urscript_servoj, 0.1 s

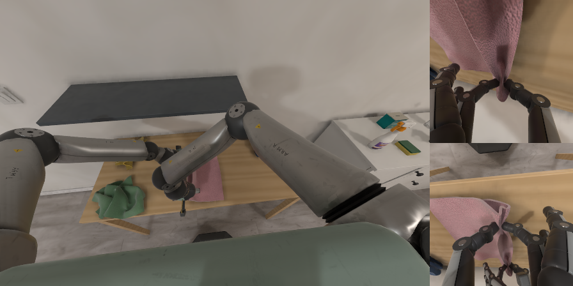R joints 83 -17 -122 93 -69 -21 112, 381 91 59, 26 -7 -96, 1 100 -7, 3, tips 0 -12 143, 23 77 145, 0 8 144, -23 78 145. L joints 80 34 -124 96 -16 -27 43, 596 96 59, 50 -31 -81, 16 95 -27, 5, tips 0 13 143, 23 -77 145, 0 -10 145, -23 -77 145. Torso joints 826. Base. Head -6 52. Camera 130 -5 766, 61 -7 -79, -10 -99 0
servoj([1.4500, -0.2882, -2.1363, 1.6168, -1.2083, -0.3612, 1.9465]) # right
rq_move(250) # right
set_thumb([0.000, -0.012, 0.143]) # right
set_index([0.023, 0.077, 0.145]) # right
set_middle([0.000, 0.008, 0.144]) # right
set_ring([-0.023, 0.078, 0.145]) # right
servoj([1.3938, 0.5877, -2.1700, 1.6816, -0.2707, -0.4767, 0.7587]) # left
rq_move(246) # left
set_thumb([0.000, 0.013, 0.143]) # left
set_index([0.023, -0.077, 0.145]) # left
set_middle([0.000, -0.010, 0.145]) # left
set_ring([-0.023, -0.077, 0.145]) # left
set_torso([0.826])
set_base([0.000, 0.000, 0.0000])
set_head([-0.1049, 0.9077])

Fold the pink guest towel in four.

servoj([1.3920, -0.3047, -2.1248, 1.5450, -1.2211, -0.3891, 1.9031]) # right
rq_move(255) # right
set_thumb([0.000, 0.008, 0.132]) # right
set_index([0.023, 0.078, 0.145]) # right
set_middle([0.000, -0.021, 0.126]) # right
servoj([1.3591, 0.6223, -2.1607, 1.6480, -0.2327, -0.4061, 0.7017]) # left
rq_move(255) # left
set_thumb([0.000, -0.007, 0.133]) # left
set_middle([0.000, 0.022, 0.125]) # left
set_ring([-0.023, -0.078, 0.145]) # left
set_base([0.000, 0.000, 0.0001])
set_head([-0.1034, 0.9059])
